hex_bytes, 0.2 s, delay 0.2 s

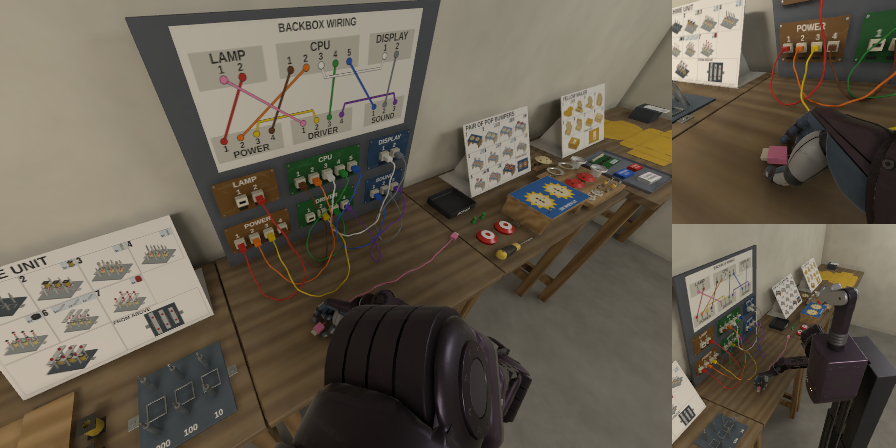R -44 704 348, -59 72 -38, -56 -2 83, 23, tips 13 14 104, 13 62 105, 5 37 62, -8 34 54, -18 33 47. Base. Head -65 43. Camera 1578, 0 68 73, 100 0 0

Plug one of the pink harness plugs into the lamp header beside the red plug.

8158067E3800800800BDF800800800800800800800800800800800800800800800800800800800800
